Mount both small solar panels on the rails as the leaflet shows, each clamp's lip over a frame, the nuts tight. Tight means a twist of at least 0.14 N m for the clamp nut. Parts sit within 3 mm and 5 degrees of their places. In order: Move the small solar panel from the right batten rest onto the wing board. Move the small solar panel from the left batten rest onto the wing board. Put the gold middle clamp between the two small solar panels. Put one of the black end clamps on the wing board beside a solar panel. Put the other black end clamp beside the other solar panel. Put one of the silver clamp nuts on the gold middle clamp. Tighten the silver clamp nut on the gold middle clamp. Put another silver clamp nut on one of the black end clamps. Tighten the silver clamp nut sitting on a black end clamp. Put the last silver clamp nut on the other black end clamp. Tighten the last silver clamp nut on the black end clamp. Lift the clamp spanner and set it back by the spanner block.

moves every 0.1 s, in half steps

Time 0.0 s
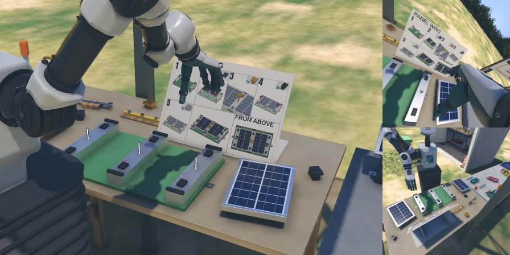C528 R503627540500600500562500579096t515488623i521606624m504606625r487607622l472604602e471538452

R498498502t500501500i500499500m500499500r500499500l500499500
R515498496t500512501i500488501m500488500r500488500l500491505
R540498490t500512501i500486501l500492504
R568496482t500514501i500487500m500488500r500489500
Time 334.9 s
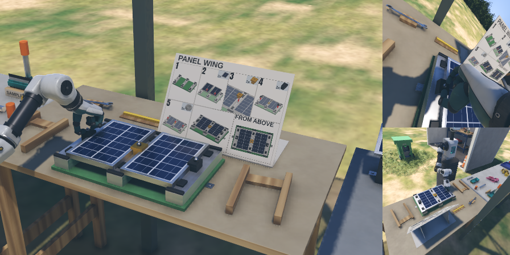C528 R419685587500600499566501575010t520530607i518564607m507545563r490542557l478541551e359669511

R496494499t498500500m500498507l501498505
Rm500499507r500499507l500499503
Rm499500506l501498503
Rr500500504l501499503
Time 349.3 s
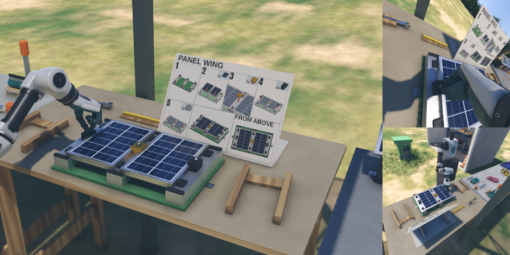C528 R420681586500600500582500557000t515543623i517554624m507544572r490540564l479539558e356670516

R496474499t501509497i501492497m500500497r500500497
R496454499t500498501i499503501m500499500r500500499l500500499
R498444500t500500501i500499501m500500503r500500503l500500503
R498452500
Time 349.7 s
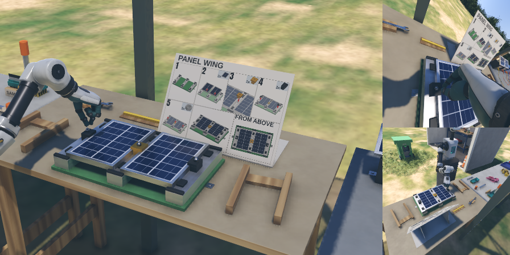C528 R420673586500600500582500557000t514542624i516555626m507543573r490540565l479539558e358668518

R498470500i501496500
Rt501504499i501496499
Rt502517493i503484493m500500498r500500498l500500499
Rt504527487i505475487m500500497r500500497l500500497
Rt502519493i503482492r500500498l501500498
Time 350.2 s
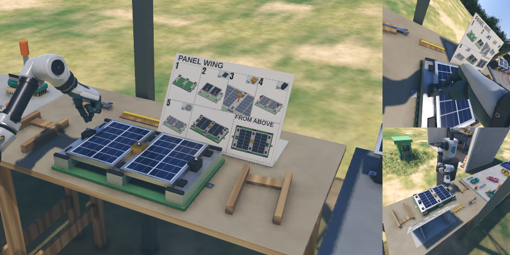C528 R420671586500600500582500557000t514544624i517553625m507544572r490540564l479539558e359666519

Rt503514494i502489495r500500498
Rt502495500i500509502r500500499
Rt500474503i498534503m500500501r500500501
Rt498453502i498544500m500500503r500500502l500500501
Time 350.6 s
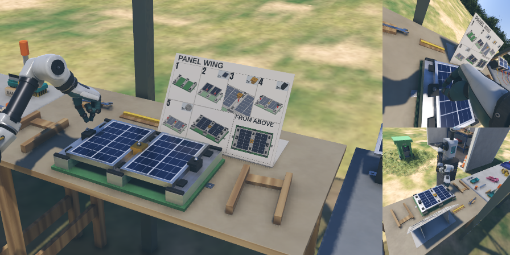C528 R420671586500600500582500557002t514538625i516565628m507544571r490540563l479539557e359666519

Rt501451499i500537498r500500502l500500502
Rt502467496i501524495r500500502
Rt502484496i500511497
Rl500500501
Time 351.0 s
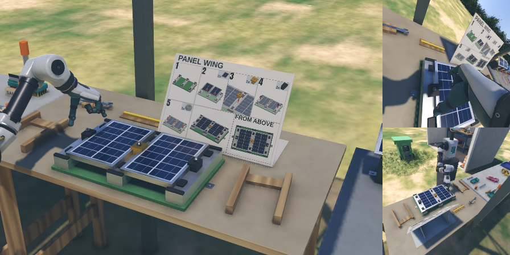C528 R420671586500600500582500557070t515489623i516605624m507544574r490540566l479539559e359666519

Rt500503500i499499500
R502498514500492500500t500515501i500489502
R509502534500482500500t500517499i500489502
R517504557500472500500t500514494i500485496
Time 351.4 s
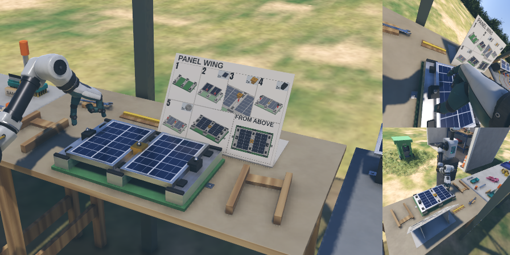C528 R421671589500600500579500561054t515501624i515597626m507544574r490540566l479539560e359665521

R523508572500466500500t500512487i499488492
R524508581502462498500t501510485i500487484
R524508579502462498500t501512489i501489486
R520504566502468498500t502513494i502490491
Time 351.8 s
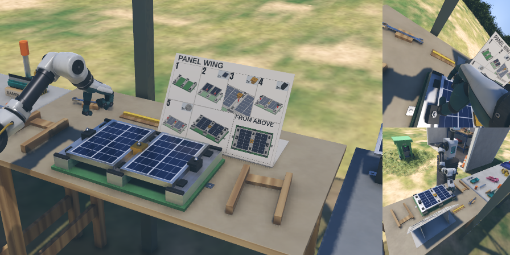C528 R426674604499600500562500578030t516516609i515578610m507544574r490540566l479539560e360657532

R516502549500476498500t501510498i502490497
R508500528500486498500t501503499i501495499
R500498512i500496500
R498496502t500498500
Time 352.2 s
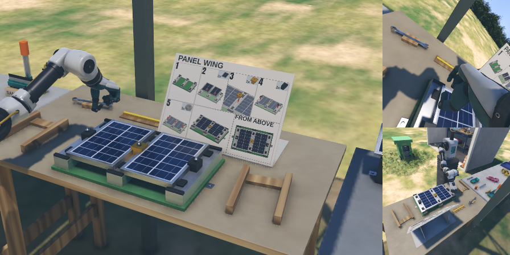C528 R428675611500600500553500585018t517524606i517570607m507544574r490540566l479539560e361651538

Rt500502500
Rt499501499i500498499
Rt499500500i500499500
Rt500501500i500498500
R498496498t500500501i500500501
Rt501501500
Rt500501500i500501500
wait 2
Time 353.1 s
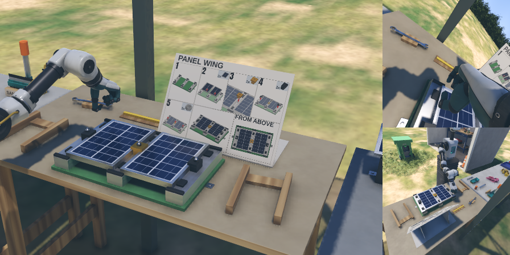C528 R429675611500600500553500585015t517526606i517568608m507544574r490540566l479539560e361651538

B501500502
B508499512
B518498528
B529498545
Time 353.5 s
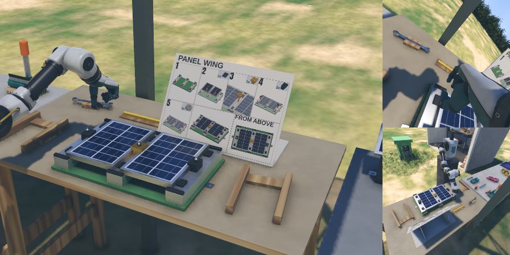C528 R426674618500600501550499587015t517526606i517568608m507544574r490540566l479539560e362651544

B535498556
B539498561
R498496502 B537497559
B532498551
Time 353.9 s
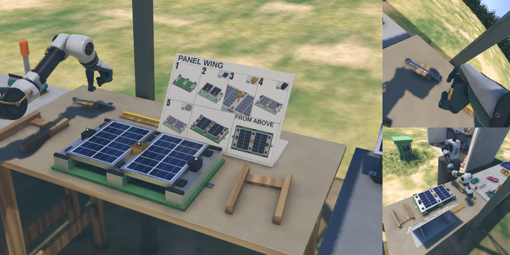C528 R414675658500600500535500594015t517526606i517568608m507544574r490540566l479539560e362651573

B522498535
B511499517
hold
hold
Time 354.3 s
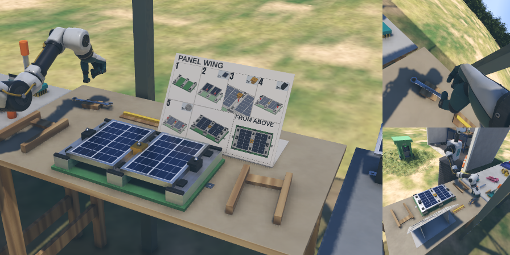C528 R407675672500600500529500596015t517526606i517568608m507544574r490540566l479539560e361652583

hold
hold
hold
hold
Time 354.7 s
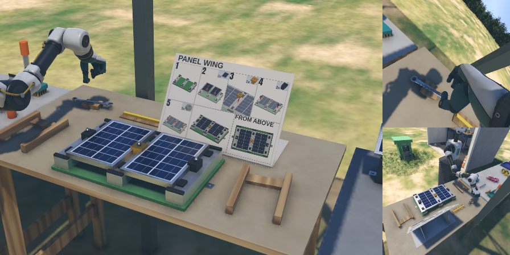C528 R407675671500600500529500596015t517526606i517568608m507544574r490540566l479539560e361651584

hold
hold
hold
hold
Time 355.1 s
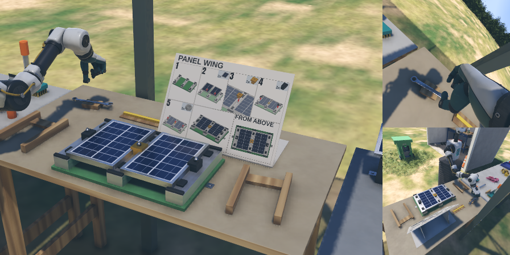C528 R407675671500600500529500596015t517526606i517568608m507544574r490540566l479539560e361651583

R496524501
R493552505
R491574503
R496570501
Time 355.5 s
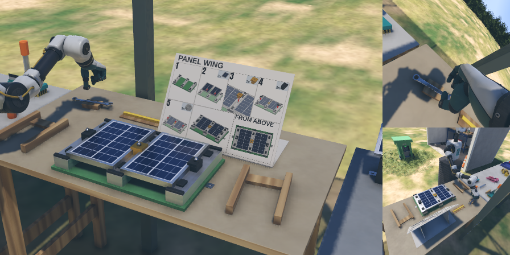C528 R406684672500600500529500596015t517526606i517568608m507544574r490540566l479539560e360653583

R496564499
R496554497
R496530497
hold
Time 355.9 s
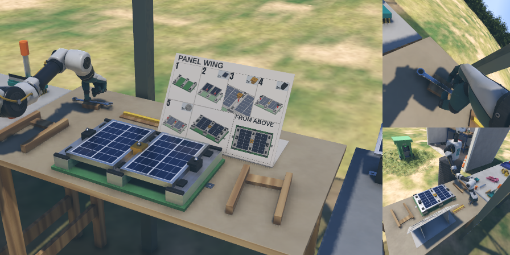C528 R406695672500600500529500596015t517526606i517568608m507544574r490540566l479539560e358656581

hold
R498496498
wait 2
R498498500
R499502504
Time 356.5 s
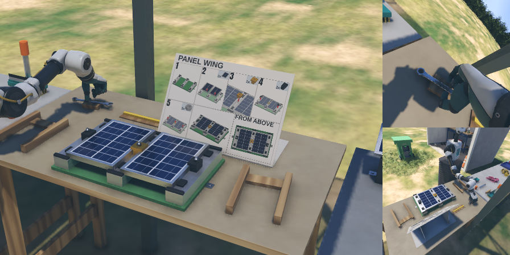C528 R406695672500600500529500596015t517526606i517568608m507544574r490540566l479539560e358656581

R499506506
R497510504
R496510499
R496512497
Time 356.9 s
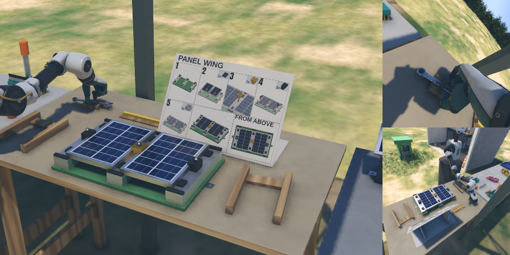C528 R406698673500600500529500596015t517526606i517568608m507544574r490540566l479539560e358655582

R498508498
R498504498500502500500
Rt500505500i500495500
hold
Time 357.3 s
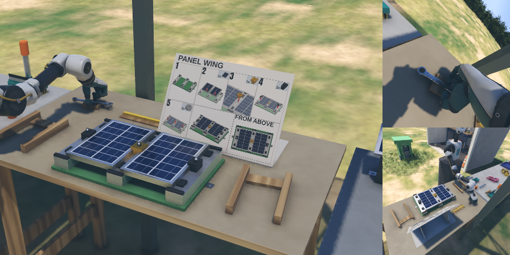C528 R406699673500600500530500596011t517528606i517566608m507544574r490540566l479539560e358655582

hold
Ri501495500
Rt500501500
Rt500502500i500495500
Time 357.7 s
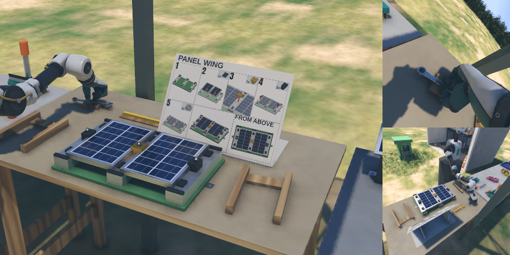C528 R406699673500600500530500596006t517532606i518561608m507544574r490540566l479539560e358655582

Rt500503500i500495500
Rt500503500i500498500
Rt501503500i500501500
Rt500499500i500499500
